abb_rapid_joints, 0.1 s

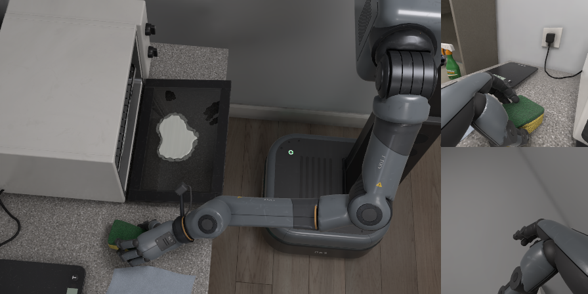R joints 13 16 -11 143 7 -52 80, 534 -111 1385, 58 80 -14, 77 -48 43, 96, tips 17 -13 122, 29 106 124, 6 107 125, -18 107 121. L joints -3 39 -12 82 -12 -22 105, 607 459 909, 60 -28 -75, -60 -78 -18, 49, tips 17 -16 124, 27 -80 125, 6 -84 125, -15 -79 121. Torso joints 785. Camera 419 884 2312, 0 -44 -90, -100 -8 4
T_ROB_R: MoveAbsJ [13.1,16.0,-11.5,143.5,7.1,-52.5,79.7], vmax, fine, tool0;
T_ROB_R: g_MoveTo 96.0;
T_ROB_R: Set_thumb [16.8,-12.7,121.9];
T_ROB_R: Set_index [29.1,105.9,123.5];
T_ROB_R: Set_middle [5.6,107.0,124.6];
T_ROB_R: Set_ring [-18.0,106.8,121.1];
T_ROB_L: MoveAbsJ [-3.0,39.1,-11.6,82.1,-11.6,-22.2,105.1], vmax, fine, tool0;
T_ROB_L: g_MoveTo 49.2;
T_ROB_L: Set_thumb [16.6,-16.0,123.6];
T_ROB_L: Set_index [26.5,-79.7,125.0];
T_ROB_L: Set_middle [5.6,-83.8,124.6];
T_ROB_L: Set_ring [-15.4,-79.0,121.2];
Set_torso [784.7];

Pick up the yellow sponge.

T_ROB_L: MoveAbsJ [-5.1,44.3,-12.3,90.1,-7.4,-27.3,105.9], vmax, fine, tool0;
T_ROB_L: g_MoveTo 30.4;
T_ROB_L: Set_thumb [17.6,-25.5,122.6];
T_ROB_L: Set_index [26.6,-74.2,124.0];
T_ROB_L: Set_middle [5.6,-77.2,123.6];
T_ROB_L: Set_ring [-15.4,-75.0,121.2];
